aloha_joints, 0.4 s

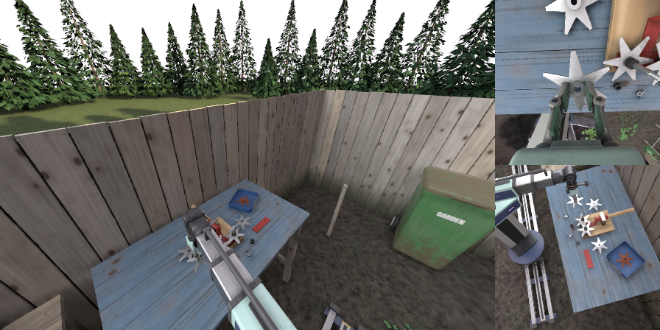R joints -53 94 88 87 0 -94 -8, 432 505 131, 0 0 -100, 87 -49 0, 27. Torso joints 663. Base. Camera 43 192 840, 85 21 -48, 24 -97 0
[-0.922, 1.643, 0.088, 0.087, 0.002, -1.642, -0.136, 0.28, 0.663, 0.000, 0.000, 0.000]

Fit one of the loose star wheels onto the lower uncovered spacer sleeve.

[-0.782, 1.685, 0.106, 0.105, 0.001, -1.684, -0.274, 0.00, 0.663, 0.000, 0.000, 0.000]
